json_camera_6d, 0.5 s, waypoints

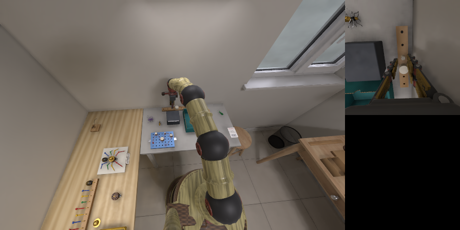R -3 -97 1135, -1 54 84, -8 -84 53, 29. Base. Camera 952, 0 -57 -82
{"arm": {"position": [-0.003, -0.097, 1.135], "rotation": [-0.996, 0.066, -0.053, -0.084, -0.842, 0.533], "gripper": 0.029}, "base": [0.000, 0.000, 0.000]}

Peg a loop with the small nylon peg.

{"arm": {"position": [-0.004, -0.080, 1.163], "rotation": [-0.996, 0.066, -0.052, -0.084, -0.842, 0.534], "gripper": 0.029}, "base": [0.000, 0.000, 0.000]}
